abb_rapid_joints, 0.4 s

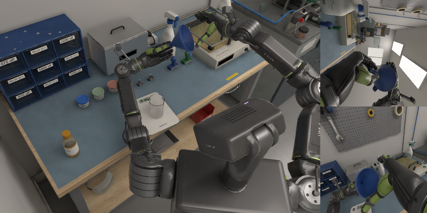R joints 109 14 -81 69 -94 45 -105, 613 114 411, 7 78 -63, 99 4 15, 96, tips 15 -34 108, 21 128 109, 4 128 110, -13 129 106, -30 124 85. L joints 49 12 17 66 97 -75 65, 630 215 321, -7 -77 63, -88 34 32, 10, tips 15 -32 124, 21 -56 125, 4 -57 125, -13 -52 121, -27 -53 109. Torso joints 442. Camera -297 184 1004, 65 3 -76, 10 -99 5
T_ROB_R: MoveAbsJ [109.4,13.9,-80.9,68.6,-94.5,45.3,-104.8], vmax, fine, tool0;
T_ROB_R: g_MoveTo 96.0;
T_ROB_R: Set_thumb [14.9,-34.5,108.2];
T_ROB_R: Set_index [20.8,127.7,109.0];
T_ROB_R: Set_middle [4.1,128.4,110.1];
T_ROB_R: Set_ring [-12.6,128.9,106.1];
T_ROB_R: Set_little [-30.3,123.9,84.8];
T_ROB_L: MoveAbsJ [49.4,11.7,16.9,65.9,97.4,-75.4,64.8], vmax, fine, tool0;
T_ROB_L: g_MoveTo 9.6;
T_ROB_L: Set_thumb [15.1,-32.0,124.0];
T_ROB_L: Set_index [21.2,-56.4,125.0];
T_ROB_L: Set_middle [3.8,-56.9,125.2];
T_ROB_L: Set_ring [-12.7,-51.7,121.1];
T_ROB_L: Set_little [-27.2,-53.4,109.5];
Set_torso [442.2];

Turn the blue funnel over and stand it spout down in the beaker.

T_ROB_R: MoveAbsJ [108.6,14.3,-81.7,70.6,-96.9,43.4,-101.6], vmax, fine, tool0;
T_ROB_R: Set_thumb [15.0,-34.4,108.6];
T_ROB_R: Set_index [20.9,128.3,109.2];
T_ROB_R: Set_middle [4.0,128.6,110.3];
T_ROB_R: Set_ring [-12.7,128.8,106.2];
T_ROB_R: Set_little [-29.8,124.1,84.8];
T_ROB_L: g_MoveTo 0.0;
T_ROB_L: Set_thumb [15.0,-41.3,121.6];
T_ROB_L: Set_index [20.8,-52.3,124.0];
T_ROB_L: Set_middle [3.7,-53.2,124.0];
T_ROB_L: Set_little [-27.1,-53.3,109.5];
